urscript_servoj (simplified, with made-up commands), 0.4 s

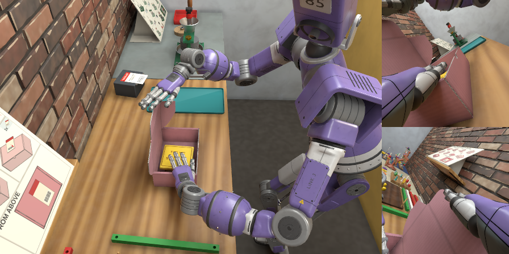R joints 54 26 -23 110 61 -61 -20, 538 -31 1016, 32 38 -87, 47 73 50, 30, tips 55 104 74, 27 144 97, 4 153 102, -17 143 101. L joints 42 40 -36 88 101 -49 -73, 461 107 797, 12 -39 -91, -27 87 -41, 29, tips 55 -104 74, 27 -143 97, 4 -153 102, -18 -145 97. Torso joints 453. Base. Camera 395 828 1752, 4 -73 -69, -100 -4 -1
right: servoj([0.9475, 0.4569, -0.3983, 1.9230, 1.0732, -1.0588, -0.3576])
right: rq_move(176)
right: set_thumb([0.055, 0.104, 0.074])
right: set_index([0.027, 0.144, 0.097])
right: set_middle([0.004, 0.153, 0.102])
right: set_ring([-0.017, 0.143, 0.101])
left: servoj([0.7359, 0.7033, -0.6299, 1.5351, 1.7702, -0.8631, -1.2800])
left: rq_move(178)
left: set_thumb([0.055, -0.104, 0.074])
left: set_index([0.027, -0.143, 0.097])
left: set_middle([0.004, -0.153, 0.102])
left: set_ring([-0.018, -0.145, 0.097])
set_torso([0.453])
set_base([0.000, 0.000, 0.0000])

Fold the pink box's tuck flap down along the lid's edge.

right: servoj([0.7919, 0.4914, -0.3875, 2.0313, 1.0274, -0.9515, -0.4136])
right: rq_move(178)
right: set_index([0.027, 0.145, 0.095])
right: set_ring([-0.017, 0.145, 0.097])
left: servoj([0.7266, 0.6933, -0.6266, 1.5137, 1.7765, -0.8613, -1.3138])
left: set_thumb([0.055, -0.104, 0.075])
left: set_ring([-0.018, -0.144, 0.097])
